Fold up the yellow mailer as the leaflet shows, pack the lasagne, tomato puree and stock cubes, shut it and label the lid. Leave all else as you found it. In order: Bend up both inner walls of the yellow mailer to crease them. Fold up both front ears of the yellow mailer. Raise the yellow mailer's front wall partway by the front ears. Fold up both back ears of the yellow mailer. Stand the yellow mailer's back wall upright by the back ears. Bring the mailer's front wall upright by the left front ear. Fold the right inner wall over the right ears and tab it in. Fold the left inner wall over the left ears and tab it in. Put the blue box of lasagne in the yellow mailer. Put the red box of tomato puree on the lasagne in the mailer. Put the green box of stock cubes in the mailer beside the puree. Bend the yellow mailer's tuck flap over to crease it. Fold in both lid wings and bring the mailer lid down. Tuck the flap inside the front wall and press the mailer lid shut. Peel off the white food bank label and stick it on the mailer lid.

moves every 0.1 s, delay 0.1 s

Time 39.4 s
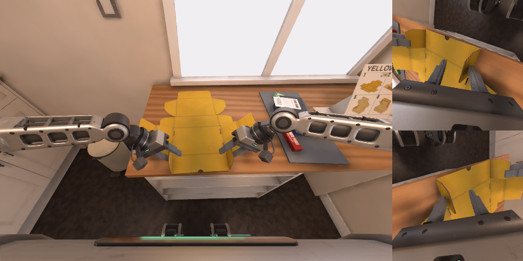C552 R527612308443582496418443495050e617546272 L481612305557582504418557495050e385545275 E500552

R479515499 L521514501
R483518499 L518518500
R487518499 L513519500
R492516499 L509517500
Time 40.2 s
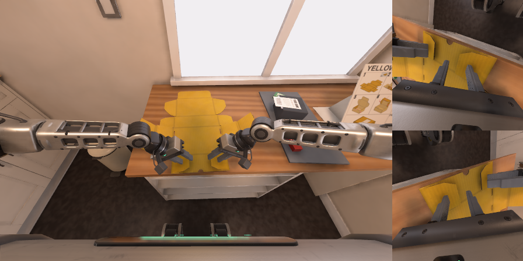C552 R517621308444583497417444495039e609553280 L491621306556583504418556495039e395552284 E500552

R506493500506504493500 L493493500505496508500
R507493500506504493500e502491501 L492492500506496509500
R509493501507503492500 L491492500506497508500
R510492502507503492500 L491493500506497508500
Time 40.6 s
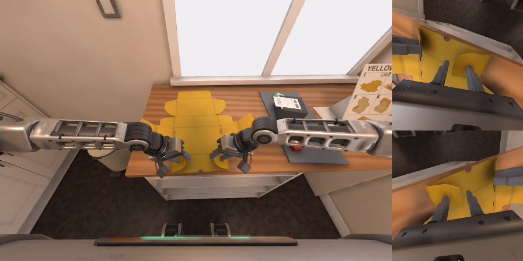C552 R520619307453588508412454495039e610550280 L488619306545588514412547495039e395551284 E500552

R511493501506503492500 L490493500506497508500
R511493501507503492500 L489493499506497509500
R514496500509503490500 L485496499507497512500
R516499500511503488500 L484499499509497514500e507498508
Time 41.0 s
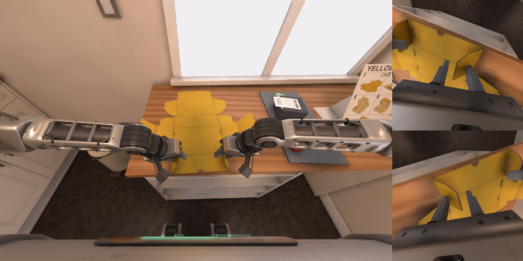C552 R524616308464591518407464495039e611548279 L484616306535591523407537494039e395550284 E500552

R513501501510502489500 L487501499509497512500
R508502501508502491500 L492502499508498509500
R506502501507502492500 L494503499506499508500
R505503500507501493500 L495503500506499509500
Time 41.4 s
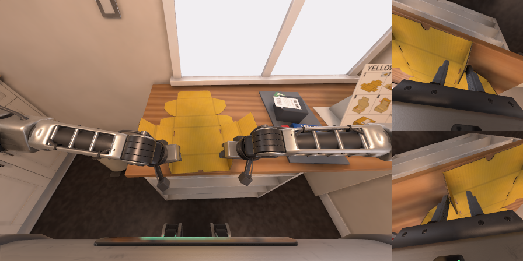C552 R530616308479592532402480494039e611549280 L478616305518592536402521494039e398550287 E500552

R505506500508501493500 L495506500507499508500
R504509501508501493500 L495509500507499507500
R504510501508500494500 L496510501507499507500
R504510501507500495500 L497510501506499507500
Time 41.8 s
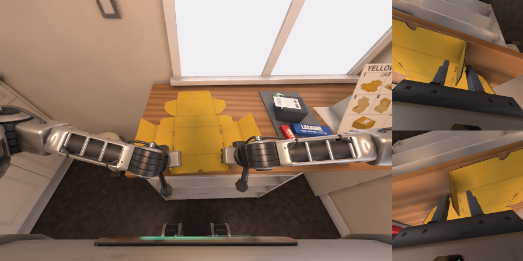C552 R532619309490589545400492494039e608553281 L476619305505589546401508494039e403553290 E500552

R503506501504500497500 L498506501504500504500
hold
hold
R500500500500500500497 L500500500500500500497
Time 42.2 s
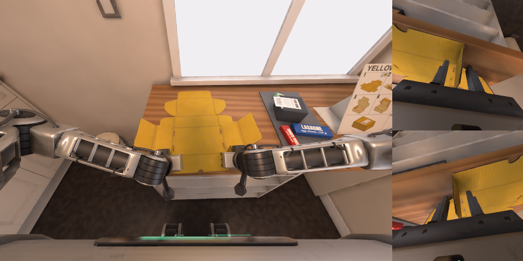C552 R533621309494587549400496494039e606556281 L475621306500586550400504494039e406556291 E500552

hold
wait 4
R500500501
R501500502500500500476 L501500501500500500476
hold
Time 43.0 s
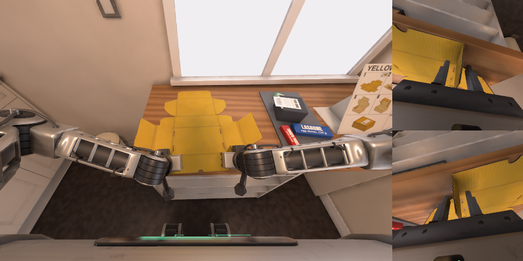C552 R533621309494587549400496493036e606556281 L475621306500586550400504494036e406556291 E500552

hold
hold
R500500500500500500488 L500500500500500500488
hold
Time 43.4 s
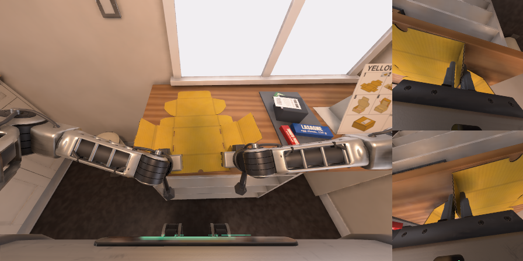C552 R533621309494587549400496494012e607555281 L475621306500586550400504494012e406556291 E500552

R500500500499500499500 L500500500499500500500
R500498502492500499500 L500498502492500500500
R499496504485500498500e496485511 L499496504485500500500e496483505
R499496505482500498500e495484513 L499496505481500500500
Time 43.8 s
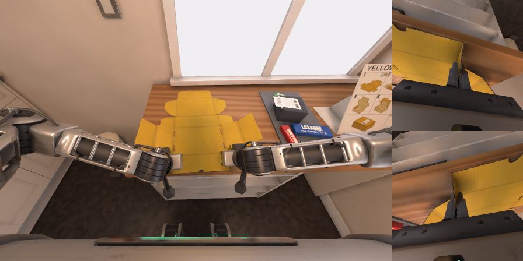C552 R533620310495589545400497494002e606554282 L475621306500589546400503494002e406555291 E500552

R499496505481500498500e492486513 L499496505481500500500
R499496503481501498500 L499496504480500500500
R498497501481501498500 L498497503480501499500
R498498501481501499500 L498497502480501499500
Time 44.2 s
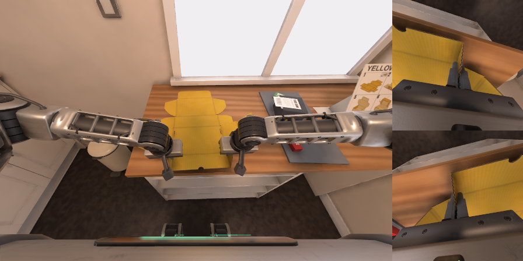C552 R533618312498598519400499495002e603548288 L475619308500598520400502493002e405548293 E500552

R498498501481501499500 L498497502480501500500
R498498501481501499500 L498498502480501500500
R498499501481500498500 L498498502481501500500
R497499501481500498500 L498499502481501500500
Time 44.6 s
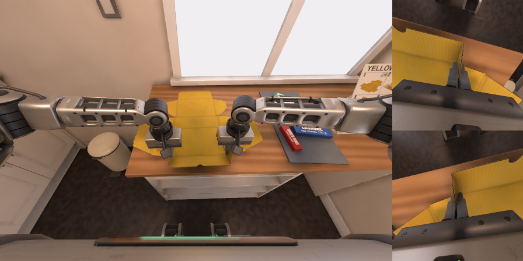C552 R532617312499600490400499496002e598547292 L474617310502600491400501495002e406546294 E500552

R498500501481501499500 L498499503481501500500
R498500501481501499500 L498500503481501500500
R498501501481500499500 L499500503481501500500
R498502501481501499500 L498501503481501500500
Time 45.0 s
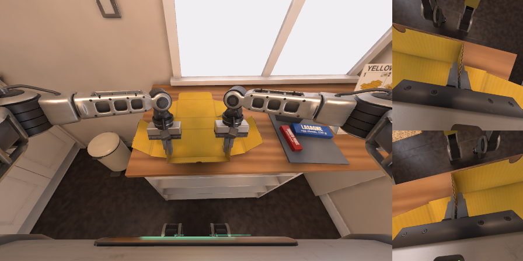C552 R531617313501593463400500497002e590549297 L473617311502593463400500496002e411548297 E500552

R498502501481501499500 L498501503481501500500
R498502501481501499500 L498502503481501500500
R498503501481501500500 L498502503481501500500
R498504501481501500500 L498503503481500500500
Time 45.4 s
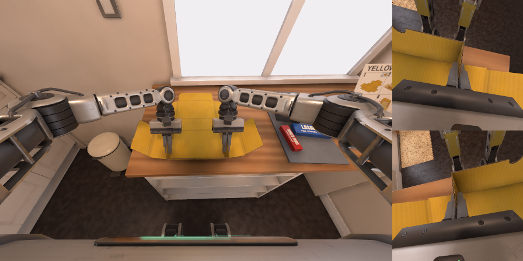C552 R530617314502578438400500497002e579553300 L472617312501579438400500498002e421553300 E500552

R498504501484501499500 L498503503484500500500
R498502496497501499500 L498501499497501500500
R499499491511501500500e529490497 L499499493511501501500e474489498
R500498490518501500500 L499497491518500500500
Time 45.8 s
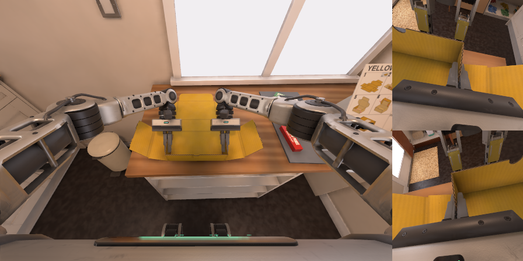C552 R529618314502564423400500498002e569557301 L472618313501564423400500499002e431556301 E500552

R500498492518501500500 L499498492518499500500
R500499494518500500500 L500498494518500500500
R500499494518500500500 L500499495518500500500
R501500494518500500500 L500499494518500500500
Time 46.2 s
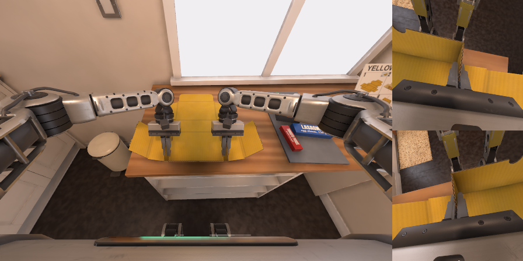C552 R529617310501583445400501499002e584552299 L471617310500584445400500500002e416550298 E500552

R501500494518501501500 L500500494518499500500
R501501494518501501500 L500500494517499499500
R500501494516500500500 L500500494516500499500
R500501496510500500500 L500500496509500500500e492493497
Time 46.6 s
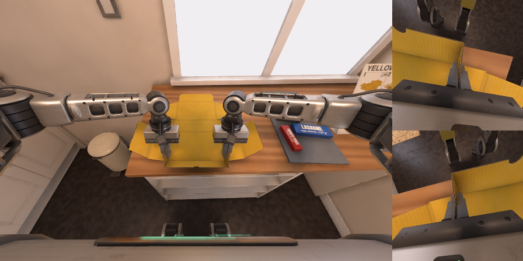C552 R529617307500594467400500500002e593548295 L471617307500595468400500499002e407547295 E500552

R500500499503500501524 L500500499503500500524
hold
hold
hold
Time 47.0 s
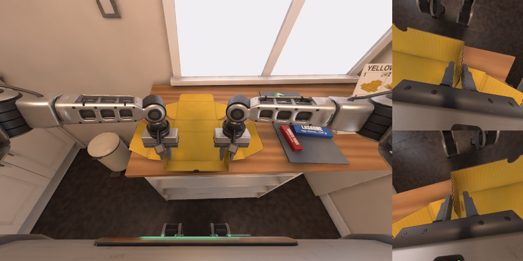C552 R529617306499598479400499500026e595548294 L471617306501598480400501499026e405545294 E500552

hold
hold
R500479505 L500478505
R501459513501500500510e501477505 L499458512501500500510
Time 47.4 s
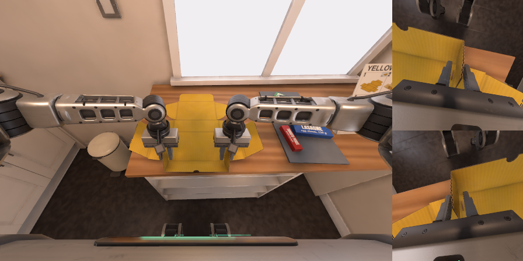C552 R529617306499598479400499500026e595548294 L471617306501598479400501499026e405545294 E500552

R505459526505500501500 L495459526504500499500
R509471538508500502511 L492472538507500498521
R512484548509500502500 L490484548510500497500
R513494553510500502509 L489494553511500497530
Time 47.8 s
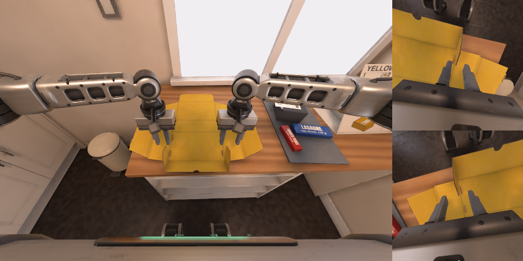C552 R531601317498599485400498500047e597539295 L469602317502599485400502499026e403538294 E500552

R513502553509500502500 L487502554509500498500
R513508552507500502504 L488507552507500499504e508500505
R513514550504500501500e486503508 L488514550504500499500e515503509
R512520546e480507510 L489520546
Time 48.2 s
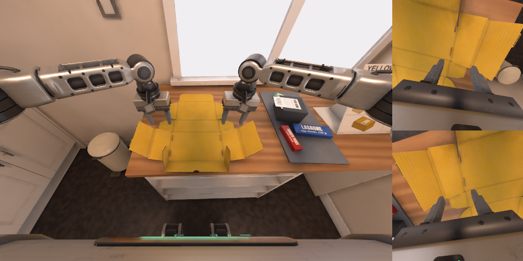C552 R536601340495600498400495499060e595539296 L464601339506600498400506499060e405537295 E500552

R510532533501500500500e482514507 L490533533501500500500
R508544518e486520503 L492543519
R505545507e489520501 L496544507
R501539502e491518499 L500539502
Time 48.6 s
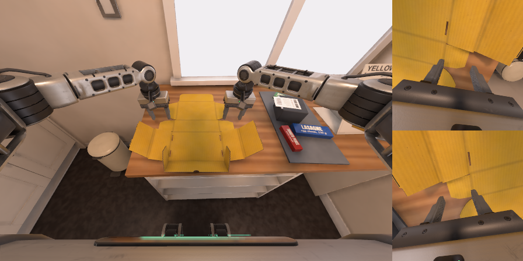C552 R541614354494600499400494499060e588545299 L459614354506600500400506500060e413543299 E500552

R499529500e493513499 L501529500
R499519500 L501519499
R499509500 L500509499
L500503500
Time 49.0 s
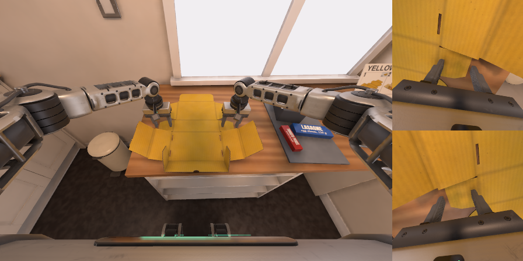C552 R541627355494600499400494499060e584550299 L459627355506600500400506500060e416550299 E500552

hold
hold
R495502499 L506502501
R490500500 L511500501
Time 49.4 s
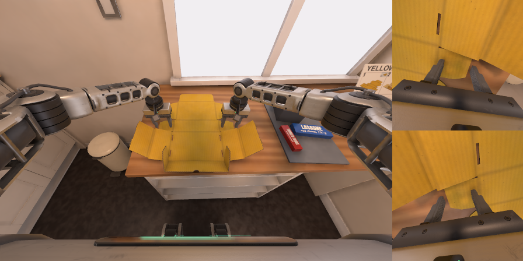C552 R541627355495600500400495499060e584551299 L459627355505600500400505500060e417550299 E500552

R489494500 L512494501
R493487500500501502500 L507488501500501498500
R490482499 L508482500
R488482499 L511481500500500497500
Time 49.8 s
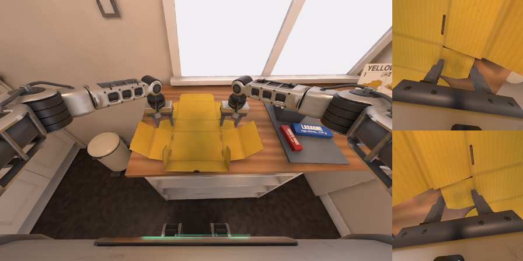C552 R539624355495600500400495501061e583550300 L462624355505600500400505500061e418549300 E500552

R486483499500499503500 L513483500500500497500
R485485499 L515485499
R485488500 L515488499
R489493500500500504500 L511493499500501496500
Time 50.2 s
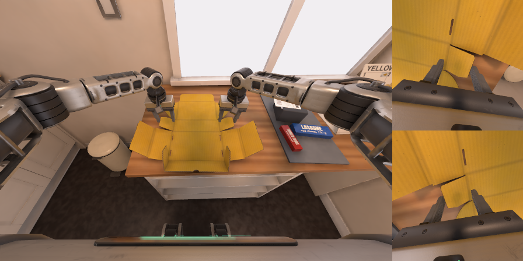C552 R536617355495600500400495500061e584547301 L464617355506600500400506500061e417546300 E500552

R510501500500500510500 L491502500500500490500
R528509499500500515500 L472509500500500485500
R522518499500500518500 L479518499500500482500
R506523500500500517500 L494522500500500483500
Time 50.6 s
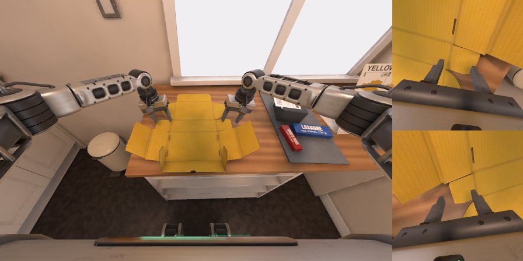C552 R541619355479598500402479500060e590549297 L459619355522598500402522500060e411548297 E500552

R500516500500500510500 L500516501500500490500e497510494
R500506500
L500501500
hold
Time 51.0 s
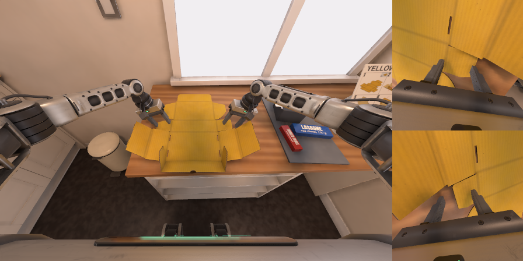C552 R541624355466594500406466500060e592554293 L459624355534594500406534500060e408553294 E500552

R500498500 L500501499
R498486500500500497500e501488505 L499496499500500506500
R497476500500500493500 L498491499499500513500
R494480500500500488500 L498490500500500516500
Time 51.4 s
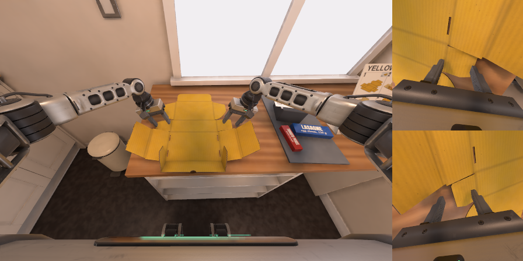C552 R541620355469595500405469500060e593552294 L459623355528596500404528500060e409552294 E500552

R494493500499500485500 L496495499500500517500
R495501500500500485500 L495506500500500512500
R498508500500500487500 L496514500500500507500
R499518500500500492500 L498517500
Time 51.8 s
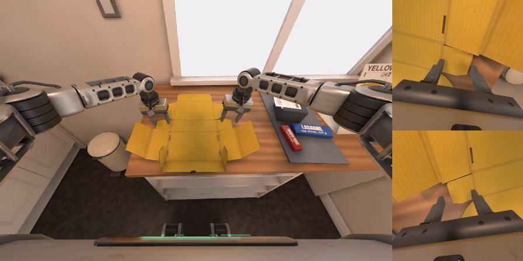C552 R539618355490599500401490500060e588547298 L457623355508600500400508500060e413548298 E500552

R499525500 L499515500
R500523499 L500509500
R500515500
R500507501 L500503500500500500500
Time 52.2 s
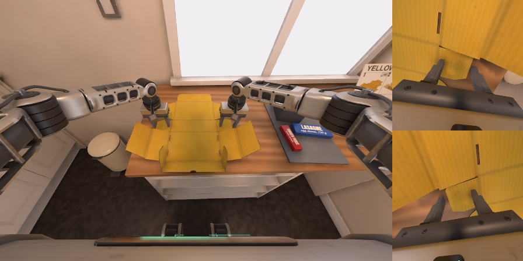C552 R539627355495600500400495500060e583551300 L457627355506600500400506500060e415550298 E500552

R500503500
hold
hold
R493502500 L506502499
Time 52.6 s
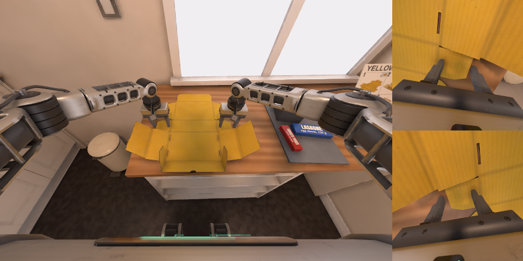C552 R539627355495600500400495500060e582551300 L457627355506600500400506500060e415550298 E500552

R488500500 L510501499
R487494499 L510495499
R493487500500500502500 L507488500500500498500
R491483500 L509482500e497490501
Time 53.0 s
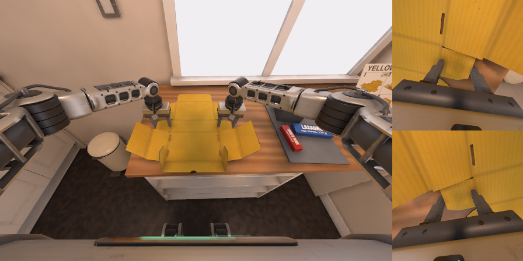C552 R536626355496600500400496500061e581551300 L458626355505600500400505500061e416550298 E500552

R490483500 L511482500e498489501
R488483500500499503500 L512484500500501497500e500492502
R487485500 L513485500
R487489500 L513488500
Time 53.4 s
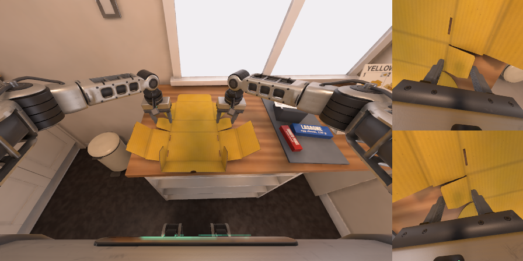C552 R534619355494600500400494500060e582548301 L461619355506600500400506500061e415546299 E500552

R492493500500500503500 L508493499500500497500
R511500500500500509500 L490501500500500491500
R527509500500500515500e532507484 L474509500500500485500
R522518500500500518500 L479518500500500482500
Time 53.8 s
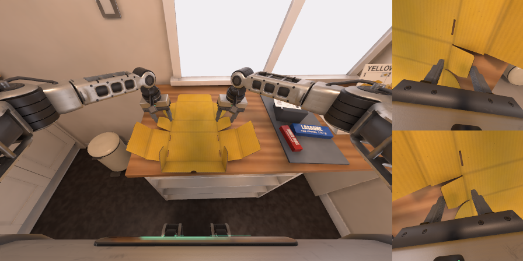C552 R535617355485599500401485500060e584548300 L460617355515599500401515500060e413546298 E500552

R507523500500500517500 L493523500500500483500
R500516500500500510500 L500516500500500490500
hold
hold
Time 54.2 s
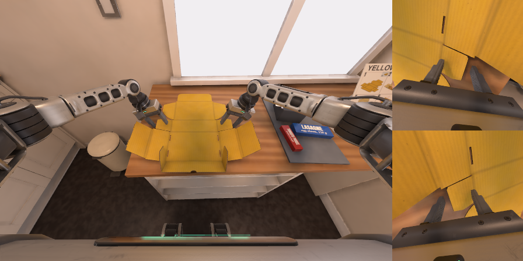C552 R538624355466594500406466500060e591553294 L456624355534594500406534500060e407553292 E500552

L500501500500500500500
hold
R499500500500500501500 L501500500500500499500
R494498500500500504500 L508498500500500496500
R490496500500500507500 L514495500500500493500
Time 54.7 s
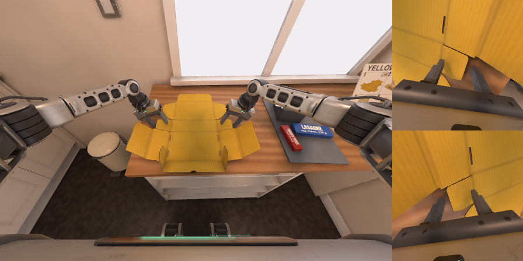C552 R538624355466594500406466500060e591554294 L456624355534594500406534500060e407553292 E500552

R490491500500500509500 L514490500500500491500
R491486500500500510500 L510486500500500490500
R489483500500500510500 L510483500500500489500
R486482500500500510500 L514482500500500489500e497498499
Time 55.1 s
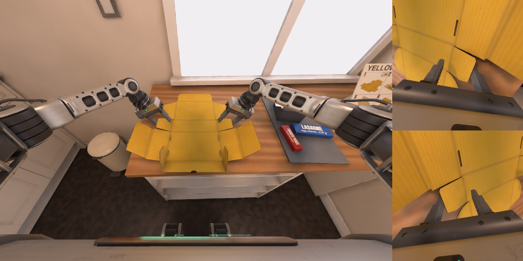C552 R534620355454589500411454500060e593555293 L461620355546589500411546500060e406554291 E500552

R482483500500500509500 L518483500500500492500
R479486500500500506500 L521485500500500494500
R477490499500500503500 L522490500
R478495500500500501490 L521496500500500499490
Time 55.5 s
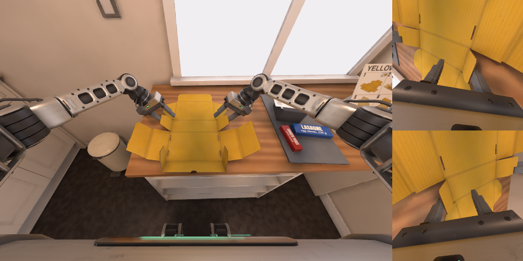C552 R527613355444583500417444500060e592555293 L469613355557582500418557500060e406554291 E500552

R478502500 L523502500
R477509500500500500492 L524509500500500500487
R479515500 L521515500
R482518500e485506505 L517518500
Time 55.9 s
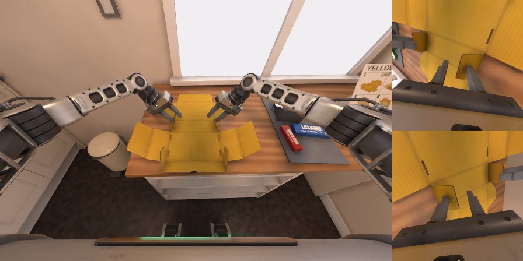C552 R517613355443582500418443500042e587556295 L479613355557582500418557500042e411555294 E500552

R487519500e488506502 L513518500
R491516500e490506501 L509517500
R496510500 L505511500
R499503500499500499497 L501503500500500501500
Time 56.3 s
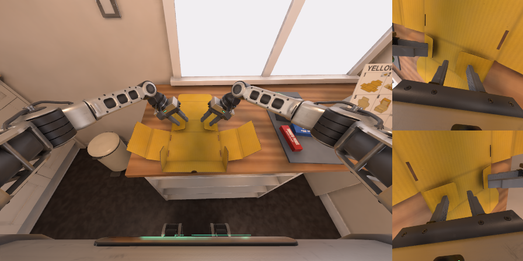C552 R511621355443582500418443500042e582559297 L485621355557582500418557500042e416558295 E500552

R505496500498499494500 L496496500498501506500
R511490500497498488500 L489489500496502513500
R517485501496498484500 L483485500496502516500
R520486500496498484500 L480486500496502516500
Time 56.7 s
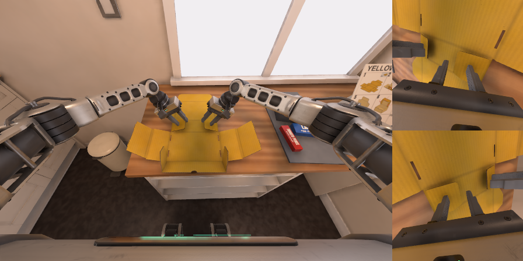C552 R513620355451587497413451500039e580556298 L483620355549587497413549500042e418555297 E500552

R522492500496498484500 L478492500496502516500e507481509
R521498500495499484500 L479498501496502516500
R516505501495499485500 L484505501495501515500
R511510502496499485500 L489510502495501514496
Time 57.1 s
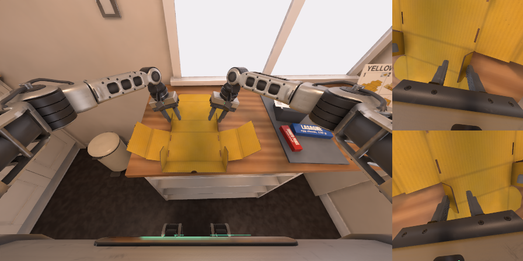C552 R522616355474596490404474500039e577549302 L474616355526596490404527500042e421548301 E500552

R509512502495499486500 L491512502496501514500
R508511502496499487500 L492511502496500513500
R505506501498500492500 L495507501498500508500
hold
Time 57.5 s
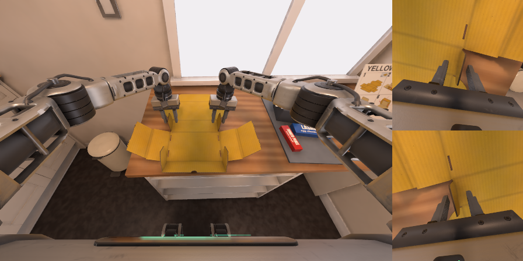C552 R526621355495598483400494500039e565549305 L469620356506598483400506500042e432547304 E500552

hold
R499501500500500500497 L500500500500500500500
hold
R500500500
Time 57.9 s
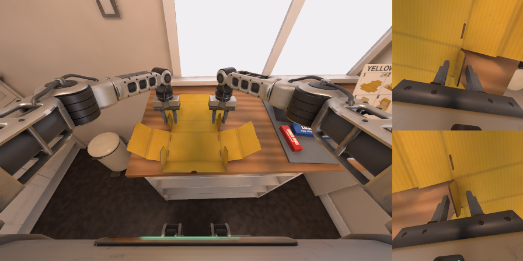C552 R527621356497598483400497500036e564549305 L469621356504598483400504500038e433548304 E500552

hold
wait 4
R501500501 L501500501
R502500501500499500494 L502500501500500500474
hold
